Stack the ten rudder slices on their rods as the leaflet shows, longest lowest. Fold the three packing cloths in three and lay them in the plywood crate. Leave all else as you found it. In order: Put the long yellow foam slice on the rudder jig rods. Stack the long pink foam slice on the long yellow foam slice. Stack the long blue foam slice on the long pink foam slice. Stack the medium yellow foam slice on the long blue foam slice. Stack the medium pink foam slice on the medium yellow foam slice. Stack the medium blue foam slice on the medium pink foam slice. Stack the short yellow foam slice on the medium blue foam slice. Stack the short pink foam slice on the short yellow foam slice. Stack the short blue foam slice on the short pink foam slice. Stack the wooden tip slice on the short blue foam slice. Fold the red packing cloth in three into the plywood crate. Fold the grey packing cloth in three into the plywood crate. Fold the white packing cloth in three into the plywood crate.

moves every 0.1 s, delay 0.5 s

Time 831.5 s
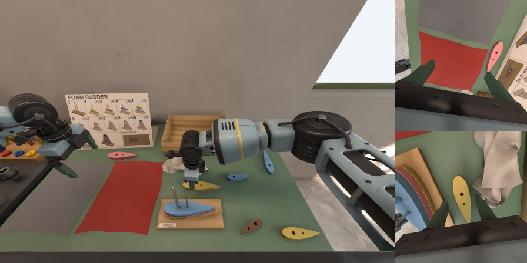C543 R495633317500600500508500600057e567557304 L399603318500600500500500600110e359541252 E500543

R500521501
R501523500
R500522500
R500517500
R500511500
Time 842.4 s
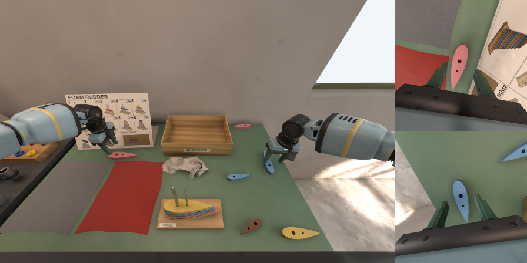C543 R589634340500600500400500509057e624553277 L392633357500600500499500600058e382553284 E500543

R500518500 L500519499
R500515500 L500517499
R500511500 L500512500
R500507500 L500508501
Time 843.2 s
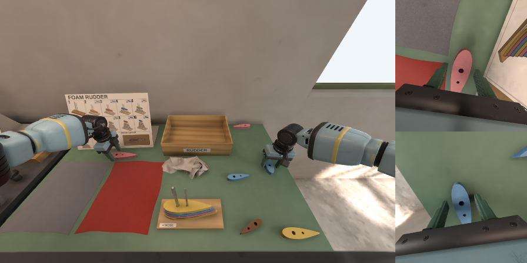C543 R589646341500600499401500510057e622560279 L391647355500600500500500600058e385560286 E500543

R500499500501500500475 L500501499500500500477
hold
R500500500 L499500500
hold
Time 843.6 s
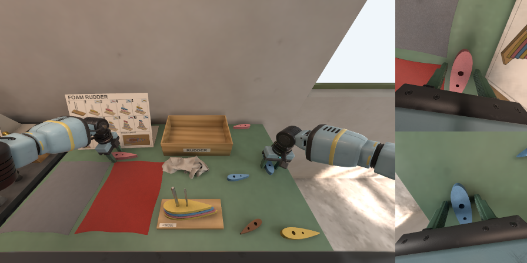C543 R589647341500600500401500510057e621560279 L392648356500600500500500600058e385561286 E500543

hold
hold
hold
hold
R500492500 L500492500
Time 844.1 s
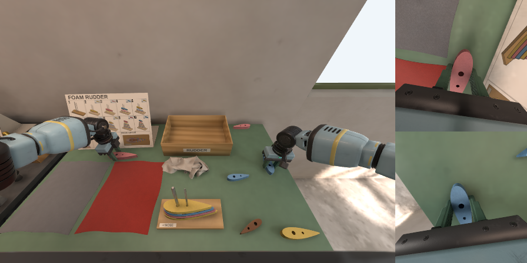C543 R589647341500600500401500510034e622560279 L391648356500600500500500600037e385561286 E500543

R500482499499501500500e503489499 L501482499
R498470497500504500500e506483497 L504468497
R495464494500508500500 L509461494
R492468490500513500500 L517459488
R489477487499517500500 L526461482
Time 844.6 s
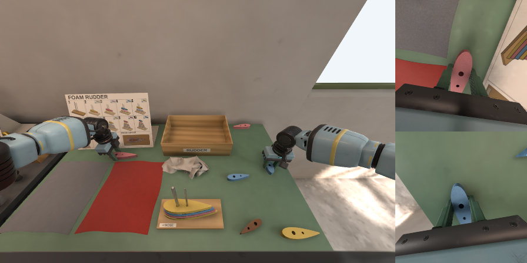C543 R589646341500600500401500510033e622560279 L391647355500600500500500600035e385560285 E500543

R488483486499518500500 L531463479e488476489
R488485487500518500500 L532464478
R488485487500519500500 L533464477499500500500
R487485486499519500500 L533463477
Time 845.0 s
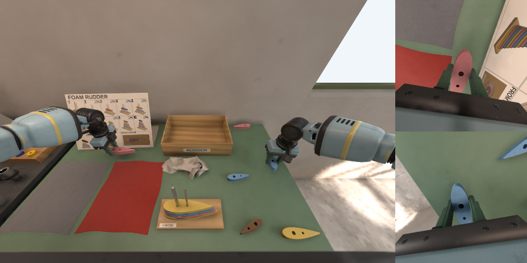C543 R587633339500600501402500522033e625553276 L395632353500600500500500600035e379551282 E500543

R488485486499518500500 L533464478
R488486486500518500500e502492497 L533465478
R488485487500519500500 L535466478
R488485487499519500500 L536468477
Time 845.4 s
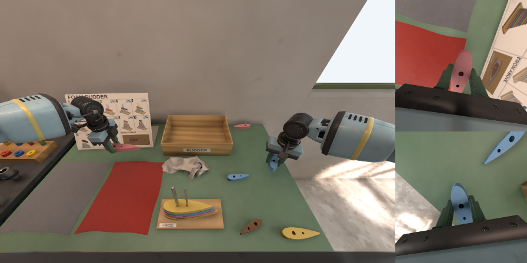C543 R582626333500600501412500548033e627550274 L409616343500600501500499600035e374542277 E500543

R488486486499518500500 L539473476
R487485486500518500500 L541475477e512482508
R488486486500518500500 L543480476
R488486487499518500500 L544483476
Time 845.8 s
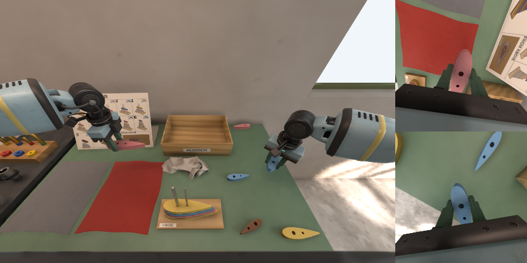C543 R576619327500600501429500570033e628548273 L423601334500600501500499600035e374536276 E500543

R488485487499519500500 L546488476
R488485487500519500500 L547491477
R488486486500518500500e499491501 L547494477e529488518
R488486486500518500500 L547495477e531488518
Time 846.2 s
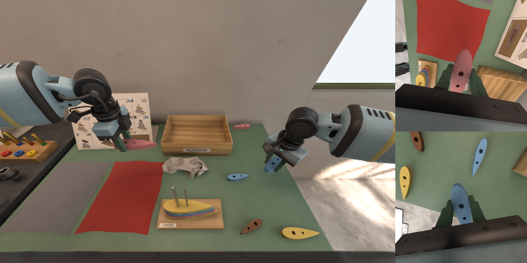C543 R571613321500600501450500587033e629546272 L440590324500600501500499600035e379529278 E500543

R489486487499517500500 L544496478e532488516
R490487489499515500500 L539495482
R492491493500511500500 L528497487499501499500
R495496495500507500500 L518500491
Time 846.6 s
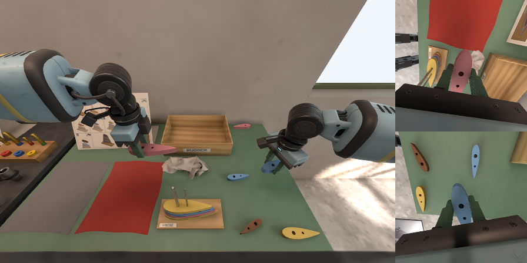C543 R566606315500600500476500597033e629543271 L460585314500600501500499600035e389523286 E500543

L509499496
R499499499
hold
hold
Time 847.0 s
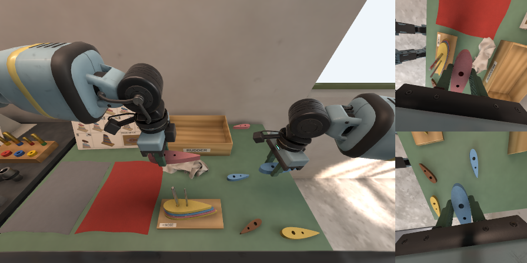C543 R562602311500600500498500600033e628540273 L476584306500600500501500600035e401520292 E500543

L500501496
L502501491
L503501485
L504502481
L504503477
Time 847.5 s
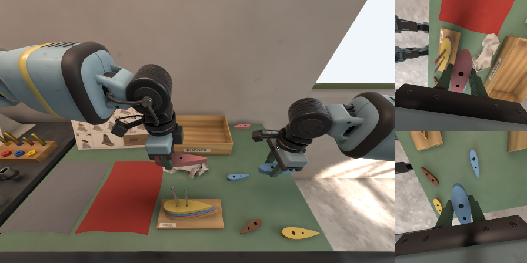C543 R561601310500600500501500600033e628540273 L479584305500600500501500600035e403520292 E500543

L505503476
L505503478e507493500
L504504481
L502506488
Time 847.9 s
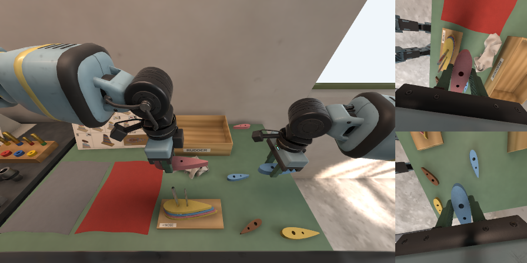C543 R561601310500600500501500600033e628540272 L480584300500600500501500600035e404519292 E500543

L501506495
hold
hold
hold
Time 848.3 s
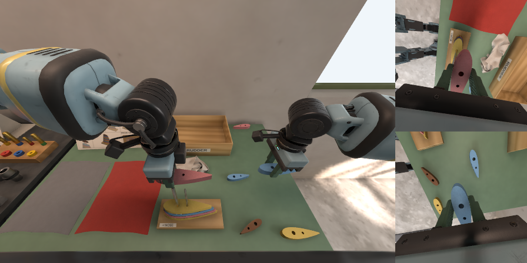C543 R561601310500600500501500600033e628540272 L482585291500600500501500600035e406517292 E500543

L500501500
L499502500
L499504500
L500505500
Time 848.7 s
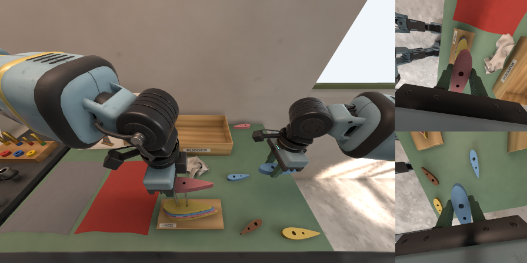C543 R561600310500600500501500600033e628540272 L482587288500600500501500600035e406517293 E500543

L500507500
L500507500
L500507500
L500507500
L500508500
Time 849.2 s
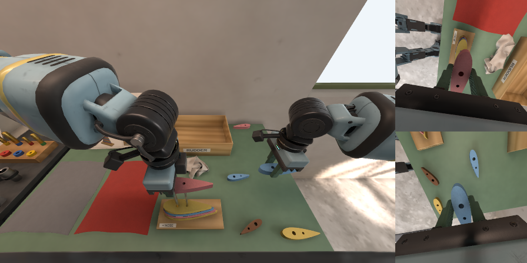C543 R561601310500600500501500600033e628540272 L482588288501600500501500600035e406518293 E500543

L500508500
L500509501
L500511500
L500514501
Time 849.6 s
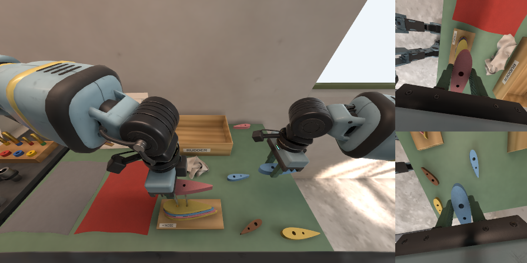C543 R561601310500600500501500600033e628540272 L482591288500600500501500600035e407520294 E500543

L500516501
L500518501
L500520501
L500519501
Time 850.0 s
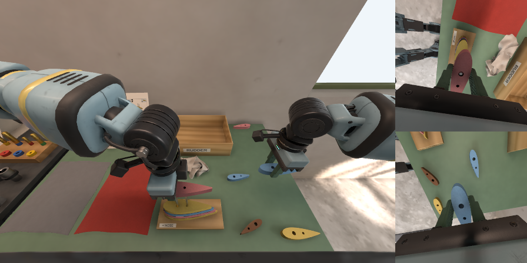C543 R561600310500600500501500600033e628540272 L482595288501600500501500600036e407522295 E500543

L500516501e504504502
L500512501501499501500e504502502
L500509501
L500506501500500500500
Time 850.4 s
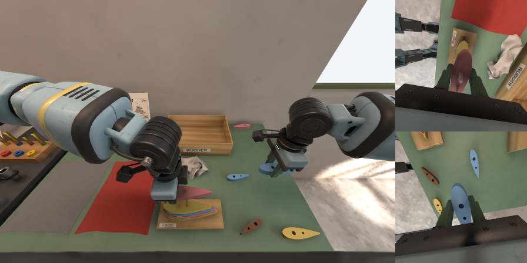C543 R561600310500600500501500600033e628540272 L482602288501600500501500600035e408527297 E500543

hold
hold
L500500501500500500524
hold
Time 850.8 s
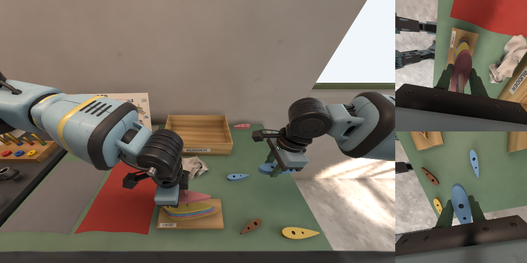C543 R561601310500600500501500600033e628540273 L482609289500600500500500600035e410530298 E500543

hold
hold
hold
hold
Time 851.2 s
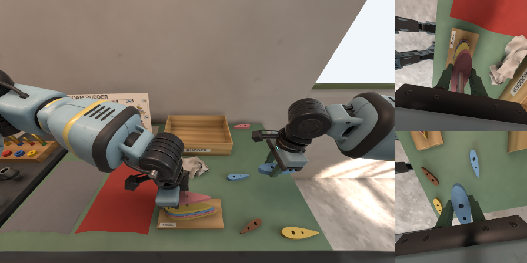C543 R561601310500600500501500600033e628540273 L482610289500600500501500600036e410530298 E500543

hold
L495493500
L489485500
L480478500
R499499499 L470477500
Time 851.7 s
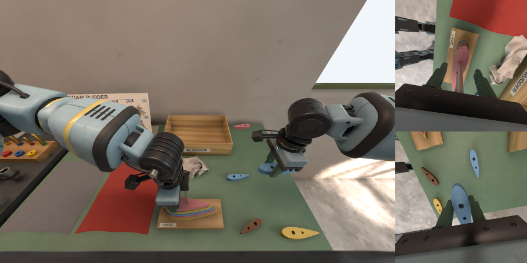C543 R561601310500600500501500600033e628540273 L482610289500600500501500600059e409530298 E500543

R494497497 L460482503
R486493495 L453491504e453499470
R476488491 L450497506e452503466
R468484487 L449498508e455508463
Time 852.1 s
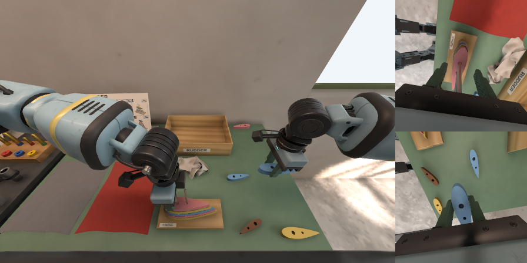C543 R561601310500600500501500600033e628540273 L477604289500600500501500600059e404527295 E500543

R463481485 L450500510e458513462
R461480484 L451502513e462512461
R459481484499500500500 L451504515
R458482485 L452503517
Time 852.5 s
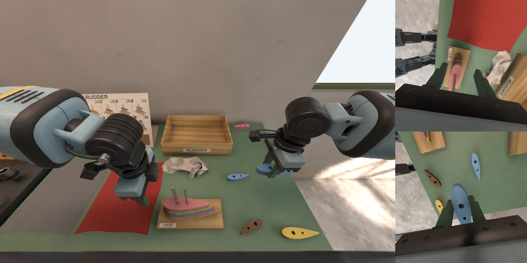C543 R555598308500600500501500600033e625538275 L458599290500600500501500600059e384526282 E500543

R457485486 L452504517
R456488487500500500500e460485521 L452505517
R455492489e456485519 L453505516
R454495491 L453504516
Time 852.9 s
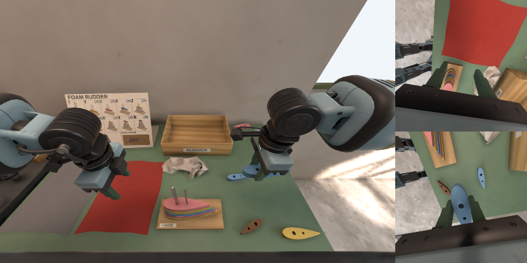C543 R539589301500600500501500600033e614532285 L437599295500600500501500600059e367531265 E500543

R453498493 L456504515
R452500493 L462504514
R452500494 L472502510501500500500
R454501494e453495506 L482501506
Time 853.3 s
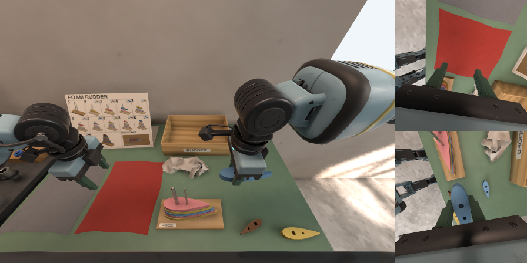C543 R519584295500600500501500600033e596526295 L417601303500600499501501600059e360538252 E500543

R457501494 L491501503
R462501495
R476505497
R489509498
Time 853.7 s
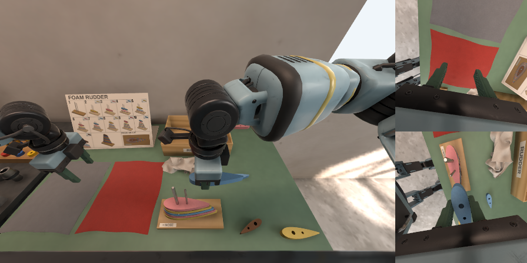C543 R499584293500600500501500600033e575525301 L401603308500600499501501600059e357541246 E500543

R497507499
hold
hold
hold
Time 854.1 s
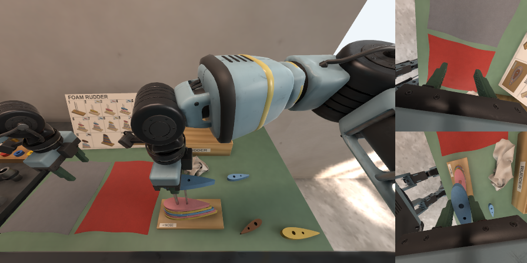C543 R483585290500600500501500600033e559524301 L398603309500600500501500600059e357541245 E500543

R500501501
R500502501
R500504501
R500505500
R500506499
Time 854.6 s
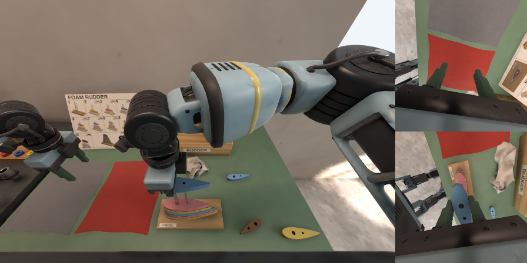C543 R482587290500600500501500600033e558525302 L399603309500600500501500600059e356541245 E500543

R500507499
R500507500
R500507501
R500507500
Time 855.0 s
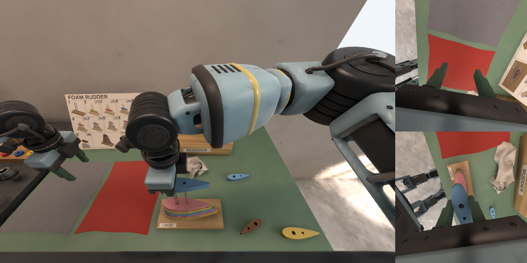C543 R482588290500600500501500600033e558526302 L399603309500600500501500600059e356541245 E500543

R500508500
R500510500
R500511500
R500513500
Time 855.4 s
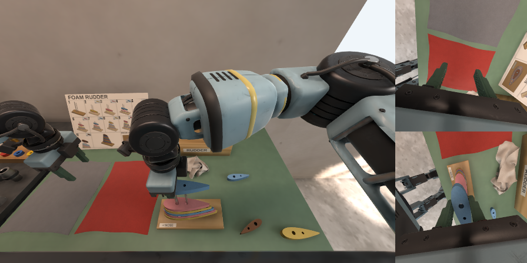C543 R482591290500600500501500600033e558527302 L399603309500600500501500600059e356541245 E500543

R500516500
R500518500e498506501
R500519500
R500518500
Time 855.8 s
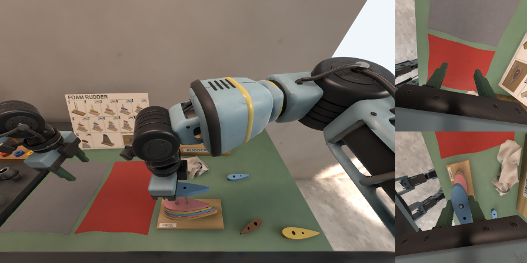C543 R482595290500600500501500600033e557530303 L399603309500600500501500600059e356541245 E500543

R500516500
R500512500
R500509500
hold
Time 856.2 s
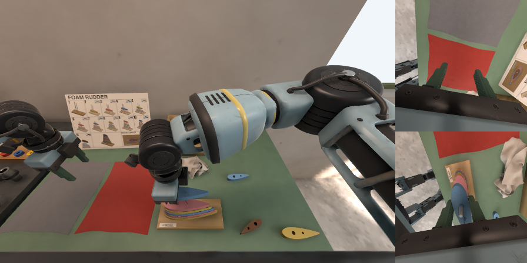C543 R482603290500600500500500600033e557533303 L399603309500600500501500600059e356541245 E500543

hold
hold
R500500501500500500522
hold
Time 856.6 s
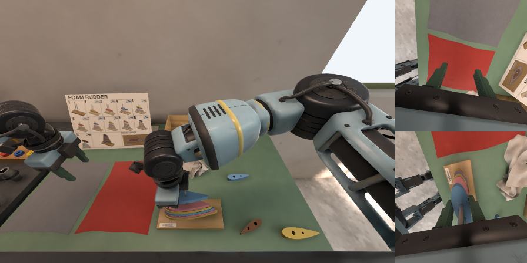C543 R482608290500600500501500600033e556536304 L399603309500600500501500600059e356541245 E500543

hold
hold
hold
hold
R506494500
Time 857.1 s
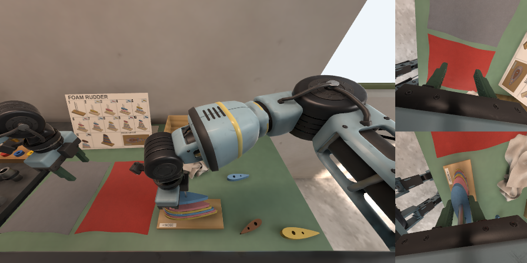C543 R482609290500600500501500600043e556537304 L399603309500600500501500600059e356541245 E500543

R513488500
R523482501
R533481501
R541486503e542488495
R547494504e548493493
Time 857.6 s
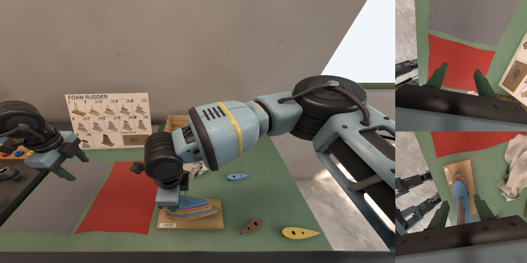C543 R482608290500600500501500600055e557536304 L399603309500600500501500600059e356541245 E500543

R549501504e550500491
R549506504e550504488
R548510504e548505485
R547515503e546509483
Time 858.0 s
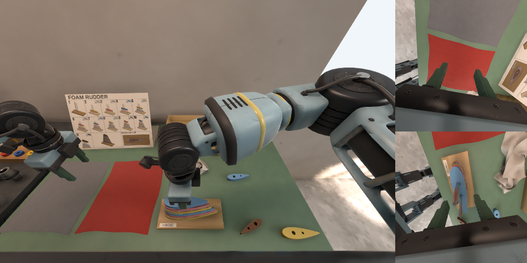C543 R494601291500600500501500600055e571531303 L399603309500600500501500600059e357541245 E500543

R546517503e545511480
R546517503e543511477
R546518503e542511474
R547519503e542513470
